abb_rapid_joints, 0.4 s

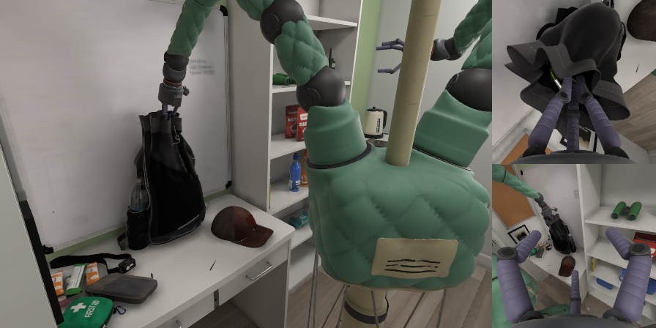R joints 17 2 22 104 68 80 25, 473 -110 725, 18 98 -7, 91 -14 40, 102. L joints 53 14 4 98 -27 28 153, 360 683 486, 19 30 -94, 16 -95 -27, 9. Torso joints 464. Camera -683 329 706, 94 5 -34, 5 -100 0
T_ROB_R: MoveAbsJ [17.1,2.2,21.7,104.0,67.8,79.8,25.3], vmax, fine, tool0;
T_ROB_R: g_MoveTo 101.9;
T_ROB_L: MoveAbsJ [53.1,14.3,4.4,98.5,-26.8,27.8,152.7], vmax, fine, tool0;
T_ROB_L: g_MoveTo 9.1;
Set_torso [464.4];

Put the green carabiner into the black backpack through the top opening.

T_ROB_R: g_MoveTo 102.0;
T_ROB_L: MoveAbsJ [54.1,16.9,6.5,97.9,-29.6,23.8,155.3], vmax, fine, tool0;
T_ROB_L: g_MoveTo 27.2;
